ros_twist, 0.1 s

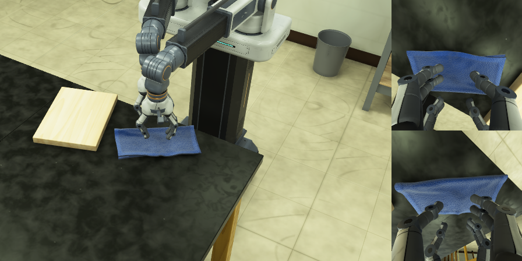R 650 103 77, 18 23 -96, -60 80 8, 51, tips 0 -34 146, 12 33 147, -12 33 147. L 714 148 76, -4 1 -100, 57 -82 -3, 50, tips 0 34 145, 12 -33 147, -12 -33 147. Camera 1743 721 1106, -70 -30 -65, -45 89 7

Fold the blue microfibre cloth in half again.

right_twist: {linear: {x: 0.002, y: 0.001, z: -0.117}, angular: {x: 0.00, y: 0.00, z: 0.04}}
right_gripper: {position: 0.051}
right_thumb: {thumb_x: 0.000, thumb_y: 0.000, thumb_z: 0.000}
right_index: {index_x: 0.000, index_y: 0.000, index_z: 0.000}
right_middle: {middle_x: 0.000, middle_y: 0.000, middle_z: 0.000}
left_twist: {linear: {x: 0.002, y: 0.003, z: -0.117}, angular: {x: 0.05, y: -0.08, z: 0.06}}
left_gripper: {position: 0.050}
left_thumb: {thumb_x: 0.000, thumb_y: 0.000, thumb_z: 0.000}
left_index: {index_x: 0.000, index_y: 0.000, index_z: 0.000}
left_middle: {middle_x: 0.000, middle_y: 0.000, middle_z: 0.000}
